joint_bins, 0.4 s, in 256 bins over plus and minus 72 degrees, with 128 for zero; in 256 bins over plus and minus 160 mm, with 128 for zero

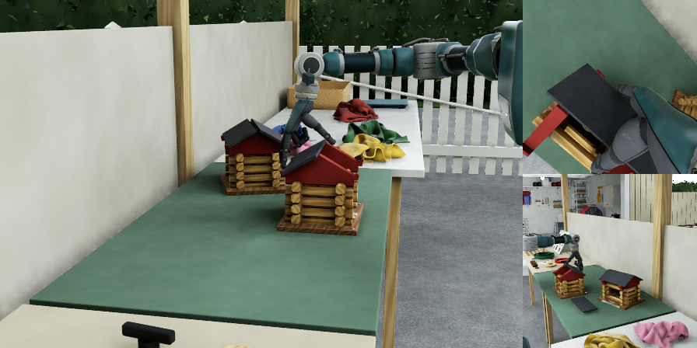R joints 78 64 -80 83 89 -82 10, 519 -349 184, -53 0 -85, 84 18 -52, 96, tips 11 -8 124, 24 132 109, 3 133 117, -10 40 66, -21 39 60. Torso joints 744. Base. Camera 299 1320 524, 20 -95 -23, -98 -21 -1

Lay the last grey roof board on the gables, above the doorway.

131 127 130 122 128 124 124 255 128 128 128 128 128 128 129 128 129 128 128 128 128 128 128 128 128 128 128
